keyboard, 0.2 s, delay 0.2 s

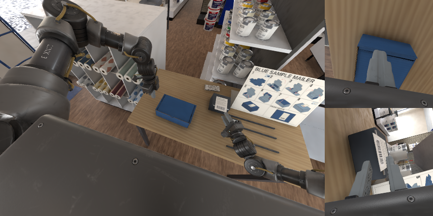R 394 605 319, -9 15 98, 6 -99 16, 25. L -55 534 422, 9 99 -5, 42 0 91, 0. Base. Camera 688, 0 85 53, 100 0 0

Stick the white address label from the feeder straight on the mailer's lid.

R> a1 f2 w13
